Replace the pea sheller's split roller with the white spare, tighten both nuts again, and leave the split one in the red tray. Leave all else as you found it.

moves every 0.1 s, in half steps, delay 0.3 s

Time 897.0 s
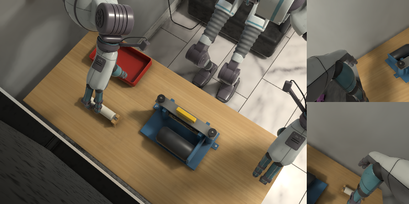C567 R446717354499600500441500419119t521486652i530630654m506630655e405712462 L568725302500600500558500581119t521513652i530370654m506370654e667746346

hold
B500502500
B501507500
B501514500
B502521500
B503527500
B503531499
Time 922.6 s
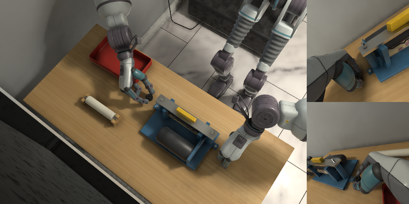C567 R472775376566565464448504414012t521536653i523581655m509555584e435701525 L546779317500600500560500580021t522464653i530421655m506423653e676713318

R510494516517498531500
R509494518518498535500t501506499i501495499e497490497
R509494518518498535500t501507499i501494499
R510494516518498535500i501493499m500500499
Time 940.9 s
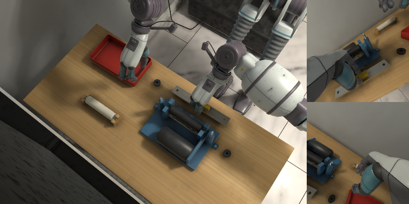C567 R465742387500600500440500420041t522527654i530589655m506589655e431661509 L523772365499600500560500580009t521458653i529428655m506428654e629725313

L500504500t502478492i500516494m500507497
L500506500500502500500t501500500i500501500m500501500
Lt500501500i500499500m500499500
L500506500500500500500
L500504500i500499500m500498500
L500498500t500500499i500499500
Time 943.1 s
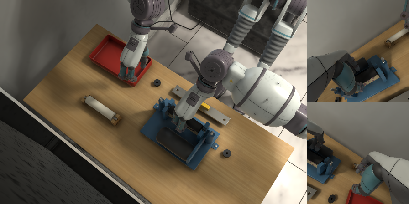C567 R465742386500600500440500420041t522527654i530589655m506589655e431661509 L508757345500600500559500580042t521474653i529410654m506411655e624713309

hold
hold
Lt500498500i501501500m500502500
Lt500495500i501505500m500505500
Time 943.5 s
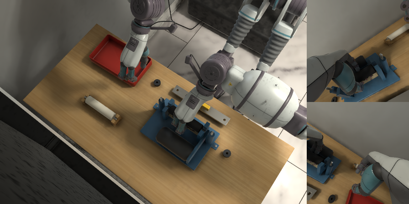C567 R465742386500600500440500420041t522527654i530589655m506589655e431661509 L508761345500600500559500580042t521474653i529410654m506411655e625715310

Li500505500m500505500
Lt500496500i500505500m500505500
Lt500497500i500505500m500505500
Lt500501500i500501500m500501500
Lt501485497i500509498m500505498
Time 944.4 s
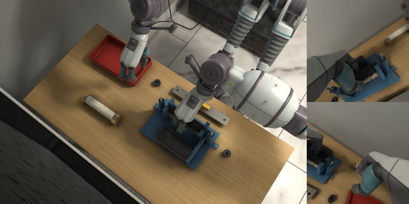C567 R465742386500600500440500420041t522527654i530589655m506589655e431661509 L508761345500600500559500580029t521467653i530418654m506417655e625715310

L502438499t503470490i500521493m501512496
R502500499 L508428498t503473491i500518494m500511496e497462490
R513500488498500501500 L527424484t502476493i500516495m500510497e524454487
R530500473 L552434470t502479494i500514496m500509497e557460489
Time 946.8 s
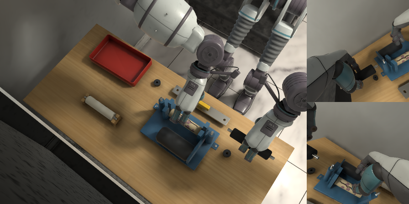C567 R509749347494599491440489420041t522527654i530589655m506589655e441656436 L558741315500600500559500581028t521467653i530419654m505418654e689695320

R499568502
R500562500
R500550500e503526487
R502538499e503520489
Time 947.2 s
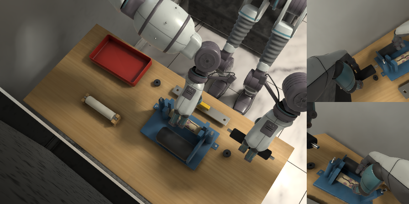C567 R508760347494599492440490420041t522527654i530589655m506589655e440662435 L558741315500600500559500581028t521467653i530419654m505418654e689695320

R500520500
hold
hold
R500498500
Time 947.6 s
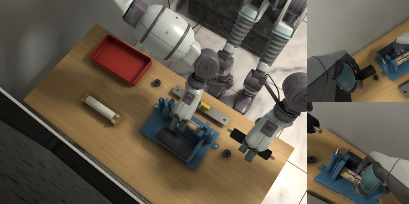C567 R508770347494599492440490420041t522527654i530589655m506589655e441669432 L558741315500600500559500581028t521467653i530419654m505418654e689695320

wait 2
Rt500504500i500495500m500496500
Rt500506500i500494500m500495500
Ri500493500m500495500
Rt500502500i500498500m500498500
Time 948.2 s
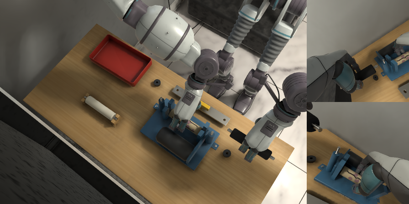C567 R507770347494599492440490420041t522527654i530589655m506589655e441670432 L558741315500600500559500581028t521467653i530419654m505418654e689695320

Rt501513496i500491497m500496498
Rt502526492i500483494m500492497
R500488500t503530489i500480493m500491496
R500466500t503529490
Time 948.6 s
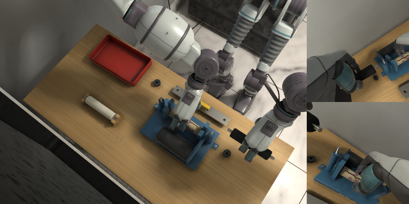C567 R507770347494599492440490420032t522532654i530583655m506584655e441670432 L558741315500600500559500581028t521467653i530419654m505418654e689695320

R500444500t503529490i499480494m501491497
R501430502
R501420502t502528491i499481494e499444519
R501416502t502527491e501442520
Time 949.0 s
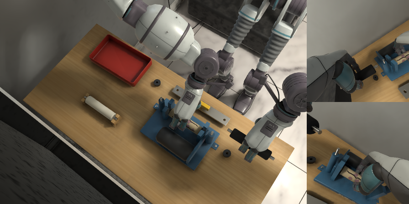C567 R507767347494599492440490420028t522534653i530582654m506583654e441668433 L558741315500600500559500581028t521467653i530419654m505418654e689695320

R489420513502502499500t502525493i500482495m500492498e493448537
R470424535501504498500t502524493i500483495e483452567
R448448560503506497500t502523493i499484495e470470595
R429464575501506498500t502522494i499485496m500493498e465486617
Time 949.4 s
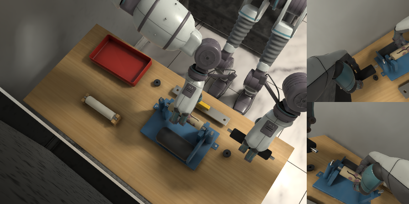C567 R507752347494599491440489420028t522534653i530582654m506583654e440658437 L558741315500600500559500581028t521467653i530419654m505418654e689695320

R421486585501508498500t502521494i499486496m500494498e467500625
R420496588504508499500t502520495i500487496
R420500588504508499500t502519495
R421500585503508497500m500495498e482522641
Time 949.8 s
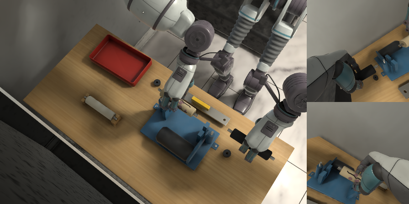C567 R498741358495600493437491422028t521534653i530582655m506583654e435652455 L559741315500600500559500580028t521467653i530419654m505418654e689695320

R420500588503510497500i500488497e492526641
R420498588504510499500e500526641
R420500588504510499500e508534645
R421498585503508497500e519542642
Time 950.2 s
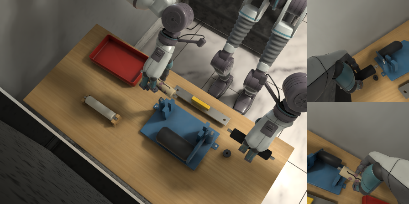C567 R482741376496600495433494426028t521533653i530581654m506582654e430655483 L558741315500600500559500580028t521467653i530419654m505418654e689695320

R423500585503508497500e524562645
R422508587504508499500e533570638
R422522587504508499500
R426540580504508499500
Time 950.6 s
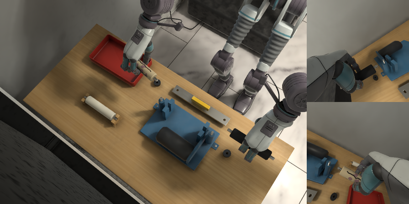C567 R466741393498600497428496430028t521533653i530582655m506583654e431663513 L558741315500600500559500580028t521467653i530419654m505418654e689695320

R437558567502508499500
R452580552502506499500
R470584533
R486574516
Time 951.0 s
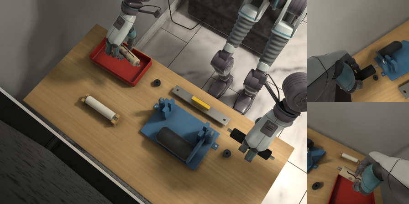C567 R450745411499600499425499434028t521533653i530582655m506583654e439676540 L558741316500600500559500580028t521467653i530419654m505418654e689695320

R495548505
hold
R502502499
hold
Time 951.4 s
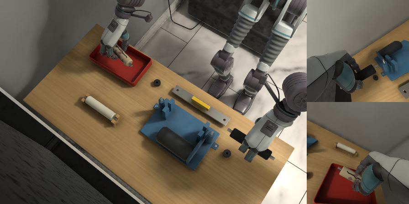C567 R443761419500600500423500436028t521533653i530582655m506583654e443682547 L558741315500600500559500581028t521467653i530419654m505418654e689695320

hold
R509514494
R514530490
R512548491
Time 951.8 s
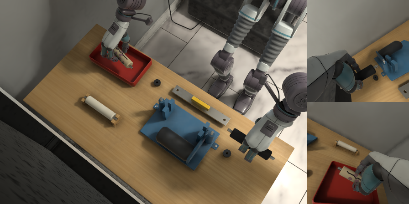C567 R443764419500600500423500436028t521533653i530582655m506583654e443682547 L558741315500600500559500581028t521467653i530419654m505418654e689695320

R505554495
R502548499
R501534502
R501516502
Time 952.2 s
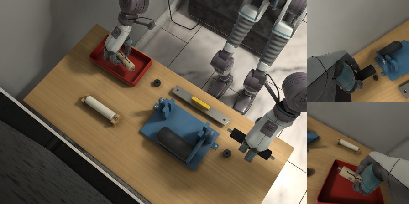C567 R445770417500600500423500436028t521533653i530582655m506583654e441682543 L558741315500600500559500581028t521467653i530419654m505418654e689695320

hold
hold
Rt503520495i499487496m500494498
R500498500
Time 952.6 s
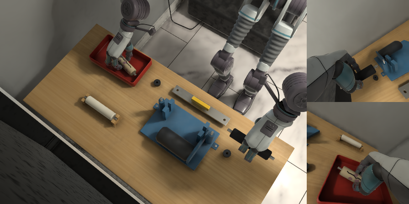C567 R445777417500600500423500436028t521533653i530582655m506583654e439682540 L558741315500600500559500580028t521467653i530419654m505418654e689695320

hold
hold
hold
hold
R500498500
